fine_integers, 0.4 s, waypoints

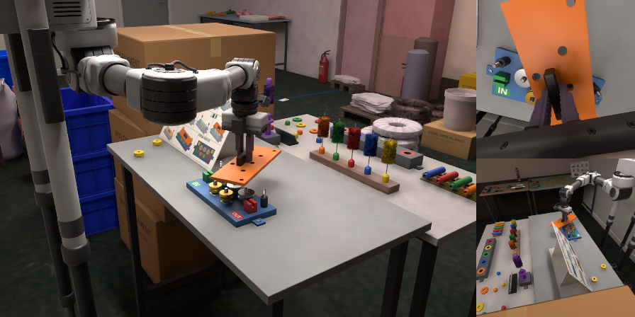R 569 -151 120, 1 0 -100, 51 -86 0, 14. Base. Camera -27 -1035 550, 50 78 -38, 84 -55 0
56879,-15132,11954,30299,8279,81,1415,0,0,0

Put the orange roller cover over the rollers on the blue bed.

53813,-14623,12239,25953,17688,-6,48,4,1,0
